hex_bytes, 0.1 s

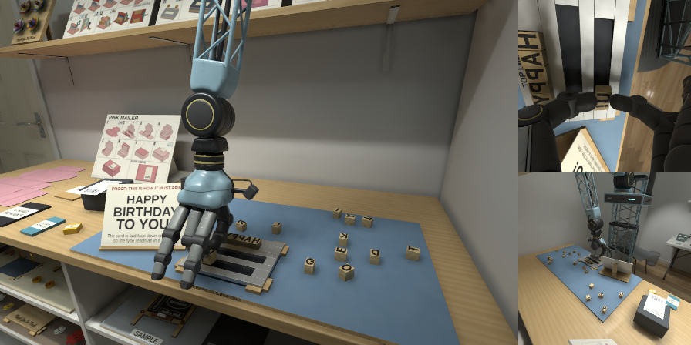R -115 327 471, -6 98 -17, -36 -18 -91, 16, tips 0 -22 158, 30 113 166, 0 17 160, -30 113 166. Camera 374, -1 31 95, 100 3 0

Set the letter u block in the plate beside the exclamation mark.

7F67F380A800800800EBB800800800800800800800800800800800800
